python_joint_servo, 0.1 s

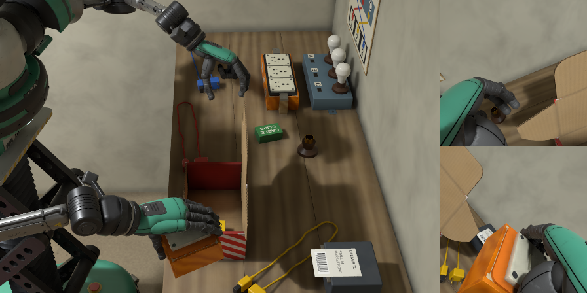R joints 70 80 -65 110 93 -35 -12, 544 -265 280, 34 15 -93, 75 56 36, 96, tips 15 -6 125, 21 113 121, 3 102 126, -13 104 122, -28 105 101. L joints 49 66 -41 125 48 -69 73, 512 214 265, 21 -32 -92, -96 -25 -13, 58, tips 15 -10 124, 24 -83 125, 7 -83 126, -10 -40 66, -21 -39 59. Torso joints 321. Base. Camera 777 -977 1155, -17 73 -66, 97 23 0
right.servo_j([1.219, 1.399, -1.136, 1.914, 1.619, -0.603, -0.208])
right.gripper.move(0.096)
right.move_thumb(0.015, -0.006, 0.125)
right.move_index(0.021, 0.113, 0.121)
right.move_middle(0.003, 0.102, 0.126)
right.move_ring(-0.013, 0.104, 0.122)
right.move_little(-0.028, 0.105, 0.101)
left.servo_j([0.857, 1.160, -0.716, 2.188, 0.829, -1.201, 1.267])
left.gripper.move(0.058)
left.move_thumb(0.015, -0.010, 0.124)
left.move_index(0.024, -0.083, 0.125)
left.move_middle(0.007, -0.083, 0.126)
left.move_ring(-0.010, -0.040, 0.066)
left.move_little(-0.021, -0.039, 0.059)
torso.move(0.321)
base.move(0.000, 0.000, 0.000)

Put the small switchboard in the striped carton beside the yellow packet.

right.servo_j([1.219, 1.398, -1.135, 1.912, 1.619, -0.604, -0.209])
right.gripper.move(0.083)
right.move_thumb(0.013, 0.029, 0.127)
right.move_index(0.021, 0.099, 0.125)
right.move_middle(0.004, 0.085, 0.127)
right.move_ring(-0.013, 0.095, 0.124)
left.servo_j([0.856, 1.184, -0.674, 2.002, 1.008, -1.079, 1.096])
left.move_middle(0.006, -0.083, 0.126)
left.move_ring(-0.010, -0.041, 0.065)
left.move_little(-0.021, -0.038, 0.059)
